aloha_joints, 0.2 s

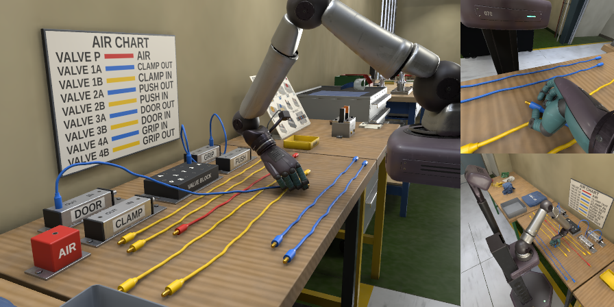R joints -18 59 -19 92 24 80 -143, 376 23 4, -32 -36 -88, -75 67 0, 10, tips 17 29 106, 17 65 108, 7 43 75, -10 40 66, -22 39 60. Torso joints 718. Base. Camera 47 1049 366, 46 -86 -24, -89 -47 -2
[-0.310, 1.023, -0.339, 1.602, 0.412, 1.402, -2.492, 0.11, 0.017, 0.029, 0.106, 0.017, 0.065, 0.108, 0.007, 0.043, 0.075, -0.010, 0.040, 0.066, -0.022, 0.039, 0.060, 0.718, 0.000, 0.000, 0.000]

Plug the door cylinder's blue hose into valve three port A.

[-0.317, 1.033, -0.344, 1.603, 0.422, 1.395, -2.497, 0.11, 0.017, 0.029, 0.107, 0.017, 0.065, 0.108, 0.007, 0.043, 0.075, -0.010, 0.040, 0.066, -0.021, 0.039, 0.059, 0.717, 0.000, 0.000, 0.000]
